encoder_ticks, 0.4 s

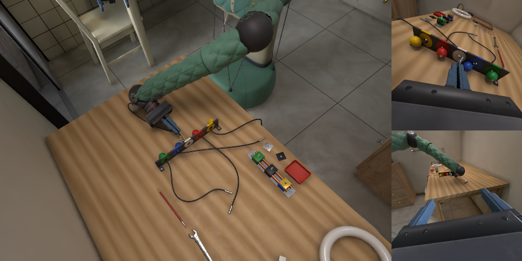R joints 33 68 -28 123 -53 36 -59, 680 -248 948, 35 92 -15, 93 -32 18, 110. L joints 104 31 -130 84 -115 116 149, 868 409 791, -10 93 -35, 98 14 10, 4. Torso joints 477. Camera 1080 892 1642, -27 -43 -86, -74 66 -10
2424,2820,1729,3443,1448,2460,1378,110,3226,2396,567,2999,744,3365,3739,4,477

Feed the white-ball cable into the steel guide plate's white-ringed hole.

2424,2820,1729,3443,1448,2460,1378,110,3224,2403,567,3013,744,3367,3751,0,477
